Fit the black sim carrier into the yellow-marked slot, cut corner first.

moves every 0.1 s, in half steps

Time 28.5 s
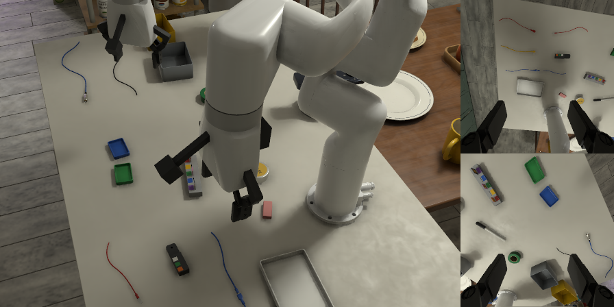C545 R453680508502600497405503531089e519597591 L502654385495600498455499589089e579595464

L500500500500500500460
L496512518503492499460
L489532545507478500460
L482554576512466500460
L478566597514456499460
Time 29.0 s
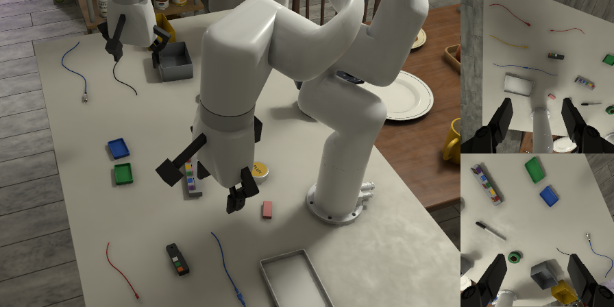C545 R453680508502600497405503531089e519597591 L500662396495600503440495580070e580596466

L475574609517452499460
L474576611518450497460
L474576611519448495468
L473576613518450494500
L474578611519450493500e501506514
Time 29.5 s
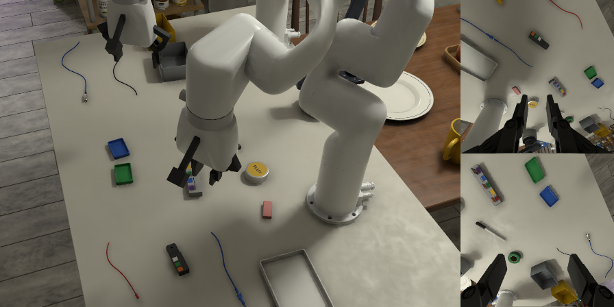C545 R453680508502600497405503531089e519597591 L493680423495599516412489546025e583598471

L475580609519450493500
L476584605518450490500
L477586603518450490500
L479590595518452490500
L481588577515456491500
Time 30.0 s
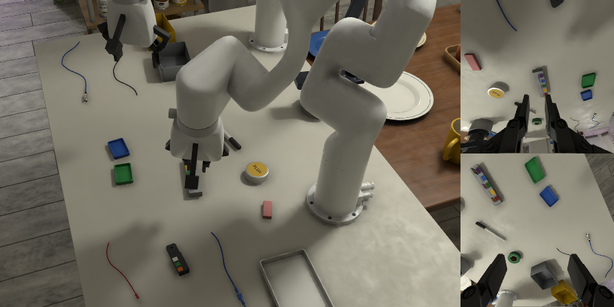C545 R453680508502600497405503531089e519597591 L488702448496596528400494503024e579596470

L485582559513464490500
L489572540511470493500
L494556522507480497500
L498540511
L498522503502498501500
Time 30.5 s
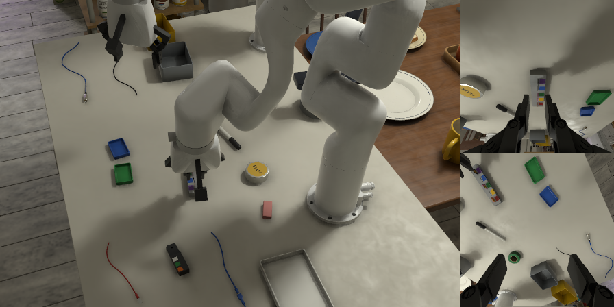C545 R453680508502600497405503531089e519597591 L486716456495594533401500485024e567593460

hold
L498502499
hold
hold
L499508502
L499518502
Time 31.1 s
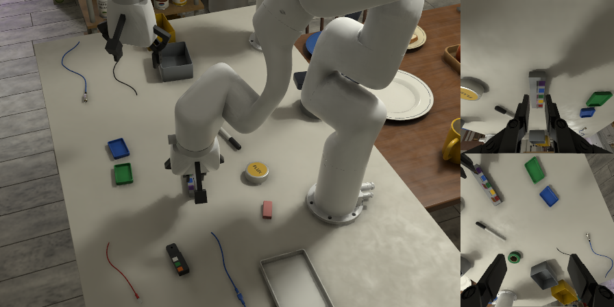C545 R453680508502600497405503531089e519597591 L486718456495594534401500485024e566592459

L499524502
L498524499
L500518500
L500510500
L500504500
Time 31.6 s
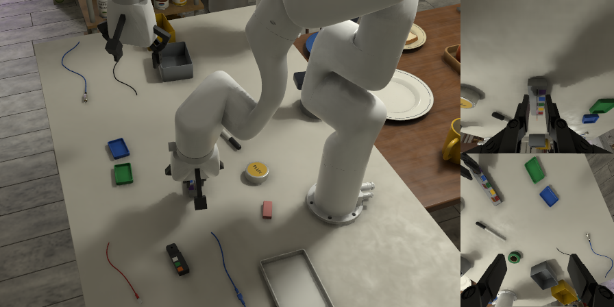C545 R453680508502600497405503531089e519597591 L486722456495594534401500485024e560592455

hold
hold
L500500500500500500476
hold
hold
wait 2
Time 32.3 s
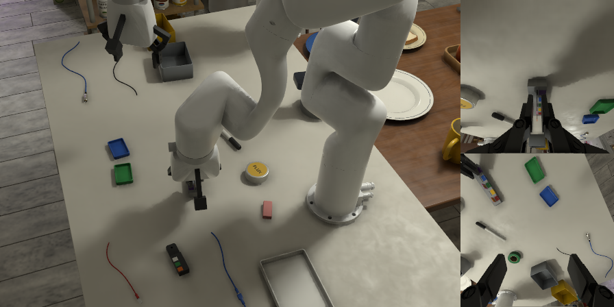C545 R453680508502600497405503531089e519597591 L486722456495594534401500485008e560592454

hold
hold
hold
L500494500
L500488500
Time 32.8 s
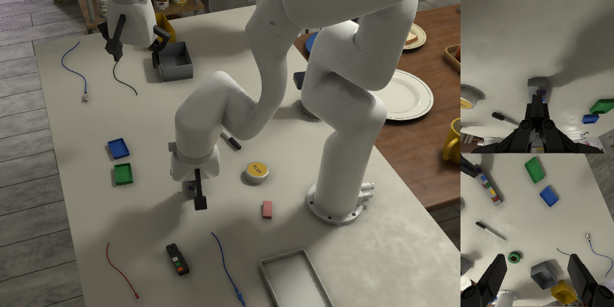C545 R453680508502600497405503531089e519597591 L486722456495594534401500485000e561592455

L500480500
L501476503
L499472506
L498472515
L495474535
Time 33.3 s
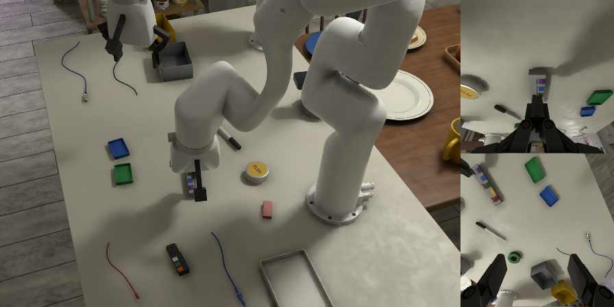C545 R453680508502600497405503531089e519597591 L485717457495594534401500485000e567593460

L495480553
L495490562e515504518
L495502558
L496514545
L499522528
